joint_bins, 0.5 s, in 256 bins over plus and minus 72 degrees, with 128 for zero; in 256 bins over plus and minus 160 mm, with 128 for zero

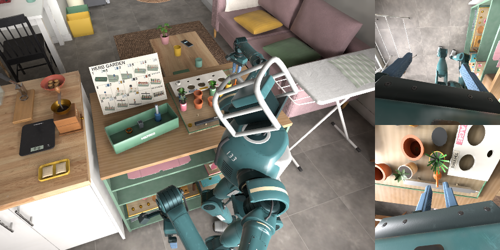R joints 86 129 -96 50 -82 85 -117, -90 -777 142, 1 1 -100, 62 -79 0, 26. L joints 113 64 -87 124 -68 103 -117, 340 250 295, 0 0 -100, 0 -100 0, 110. Torso joints 392. Base. Camera 300 579 1174, -3 -66 -75, -100 7 -2

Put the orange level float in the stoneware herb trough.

130 127 126 126 128 127 127 61 128 128 128 128 128 128 128 255 128 128 128 128
